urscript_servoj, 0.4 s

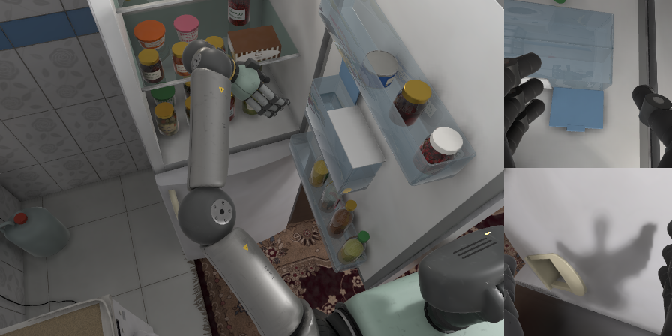R joints 148 67 -120 81 64 112 -149, 406 -316 599, -5 78 -62, 44 57 69, 126, tips 0 -75 145, 23 74 147, 0 74 147, -23 74 147. L joints 132 26 -123 57 -48 77 -24, 653 112 489, -1 -74 -68, 100 -1 0, 79, tips 0 49 145, 23 -48 146, 0 -47 146, -23 -48 147. Torso joints 917. Camera 70 393 1205, 47 -19 -86, -32 -95 4
servoj([2.5773, 1.1615, -2.0975, 1.4166, 1.1223, 1.9634, -2.6054]) # right
rq_move(0) # right
set_thumb([0.000, -0.075, 0.145]) # right
set_index([0.023, 0.074, 0.147]) # right
set_middle([0.000, 0.074, 0.147]) # right
set_ring([-0.023, 0.074, 0.147]) # right
servoj([2.3049, 0.4555, -2.1410, 0.9980, -0.8371, 1.3390, -0.4242]) # left
rq_move(95) # left
set_thumb([0.000, 0.049, 0.145]) # left
set_index([0.023, -0.048, 0.146]) # left
set_middle([0.000, -0.047, 0.146]) # left
set_ring([-0.023, -0.048, 0.147]) # left
set_torso([0.917])

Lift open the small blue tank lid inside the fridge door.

halt
